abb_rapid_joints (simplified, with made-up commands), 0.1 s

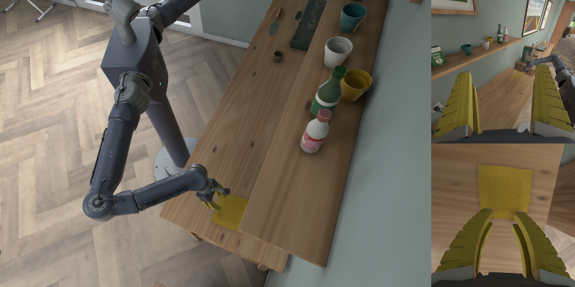R joints 104 98 -119 126 -140 79 33, 394 -572 93, 32 -12 -94, -35 -94 0, 42. L joints 89 46 -11 97 -94 103 -25, 467 278 746, 29 -95 -14, -94 -30 12, 110. Camera 496 -898 1260, -10 47 -88, 100 5 -9
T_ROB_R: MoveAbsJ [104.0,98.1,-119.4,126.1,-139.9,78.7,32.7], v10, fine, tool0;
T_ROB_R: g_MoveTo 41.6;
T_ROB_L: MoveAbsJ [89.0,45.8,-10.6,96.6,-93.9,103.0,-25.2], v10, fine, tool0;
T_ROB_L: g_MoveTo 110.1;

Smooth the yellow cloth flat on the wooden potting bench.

T_ROB_R: MoveAbsJ [102.3,94.7,-122.3,121.4,-138.6,71.9,34.7], v200, fine, tool0;
T_ROB_R: g_MoveTo 40.1;
